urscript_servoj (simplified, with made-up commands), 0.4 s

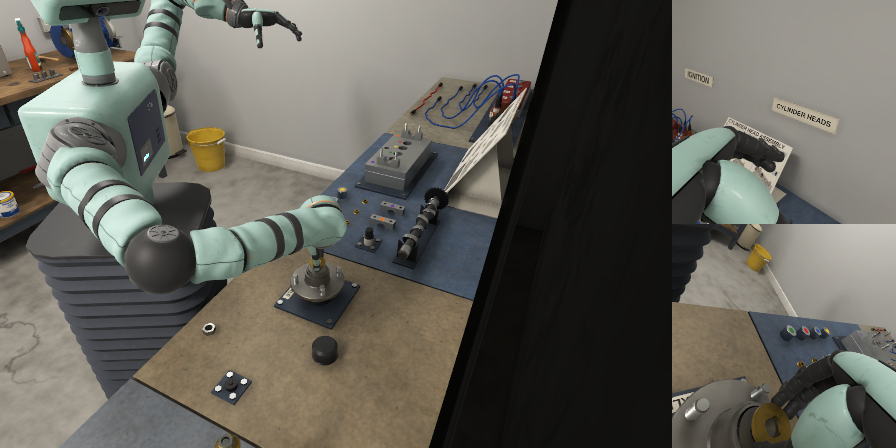R joints 63 66 -70 98 -81 63 105, 449 -189 114, -2 1 -100, 3 100 1, 30, tips 13 17 104, 18 60 105, 4 60 105. L joints 10 122 34 139 -115 50 -59, 377 157 499, 44 -73 -52, -89 -45 -11, 81, tips 13 10 103, 18 -89 104, 3 -89 105. Torso joints 313. Base. Camera 458 -918 727, 4 82 -58, 100 -5 0
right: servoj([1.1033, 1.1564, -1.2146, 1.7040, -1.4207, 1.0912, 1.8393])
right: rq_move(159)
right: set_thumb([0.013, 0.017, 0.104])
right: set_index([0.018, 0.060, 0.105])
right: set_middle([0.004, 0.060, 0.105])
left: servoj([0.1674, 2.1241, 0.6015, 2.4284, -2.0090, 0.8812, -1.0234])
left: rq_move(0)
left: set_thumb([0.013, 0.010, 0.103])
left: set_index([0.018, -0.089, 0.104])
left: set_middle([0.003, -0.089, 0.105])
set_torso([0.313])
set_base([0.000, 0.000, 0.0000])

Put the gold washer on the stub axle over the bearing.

right: servoj([1.0844, 1.1443, -1.2167, 1.6925, -1.4204, 1.0738, 1.8285])
right: rq_move(208)
right: set_thumb([0.013, 0.023, 0.103])
right: set_index([0.017, 0.055, 0.104])
right: set_middle([0.004, 0.058, 0.105])
